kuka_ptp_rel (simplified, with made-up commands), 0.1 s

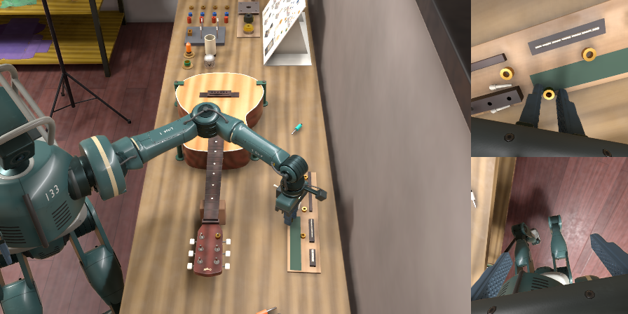R joints 155 34 -111 99 -36 102 -120, 324 -140 1132, 0 0 -100, 0 -100 0, 110. L joints 29 98 -38 74 -81 84 6, 319 665 820, -1 1 -100, 46 -89 -1, 21. Torso joints 249. Base. Camera 1218 15 2132, -64 34 -69, 48 88 -2

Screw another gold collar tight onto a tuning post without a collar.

L: GRIP(8.1)
